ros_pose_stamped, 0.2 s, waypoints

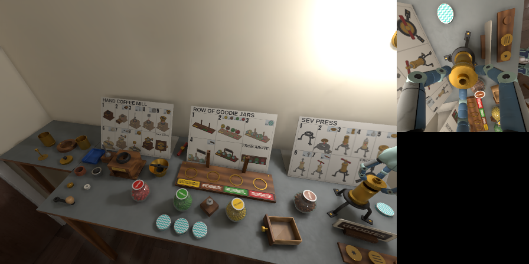R 511 -323 200, -1 0 -100, -70 72 1, 51, tips 0 -33 146, 30 17 146, -28 16 146. Base. Camera 56 226 707, 76 15 -64, 19 -98 0
pose: {position: {x: 0.5110, y: -0.3229, z: 0.2002}, orientation: {x: 0.377, y: -0.926, z: -0.003, w: 0.003}}
gripper: {position: 0.0509}
thumb: {thumb_x: 0.0000, thumb_y: -0.0333, thumb_z: 0.1461}
index: {index_x: 0.0299, index_y: 0.0170, index_z: 0.1459}
middle: {middle_x: -0.0282, middle_y: 0.0164, middle_z: 0.1458}
base: {forward: 0.0000, left: 0.0000, turn_left: 0.000}

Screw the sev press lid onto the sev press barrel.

pose: {position: {x: 0.5110, y: -0.3225, z: 0.1967}, orientation: {x: 0.376, y: -0.927, z: -0.003, w: 0.002}}
gripper: {position: 0.0360}
thumb: {thumb_x: 0.0000, thumb_y: -0.0114, thumb_z: 0.1381}
index: {index_x: 0.0044, index_y: 0.0006, index_z: 0.1339}
middle: {middle_x: -0.0027, middle_y: 0.0016, middle_z: 0.1338}
base: {forward: -0.0001, left: -0.0001, turn_left: 0.000}
